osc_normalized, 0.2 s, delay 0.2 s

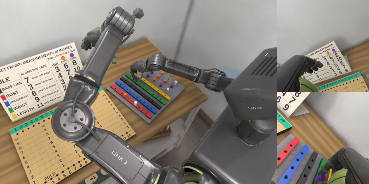R 567 -223 82, 0 0 -100, 100 -2 0, 0, tips 15 35 124, 17 58 125, 6 44 64, -10 42 57, -21 41 52. L 555 3 430, 0 0 -100, -100 0 0, 96, tips 15 12 123, 21 -106 124, 4 -106 125, -13 -107 122, -28 -104 102. Base. Camera 98 374 988, 35 -48 -81, -74 -67 7

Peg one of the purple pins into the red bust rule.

[0.133, 0.220, -0.020, 0.000, 0.000, 0.000, 1.00, 0.000, 0.000, 0.000, 0.000, 0.000, 0.000, 0.000, 0.000, 0.000, -0.006, 0.006, -0.006, 0.000, 0.000, 0.000, 0.000, 0.000, 0.000, 0.000, 0.000, 0.000, -1.00, 0.000, 0.000, 0.000, 0.000, 0.000, 0.000, 0.000, 0.000, 0.000, 0.000, 0.000, 0.000, 0.000, 0.000, 0.000, 0.000, 0.000, 0.000]
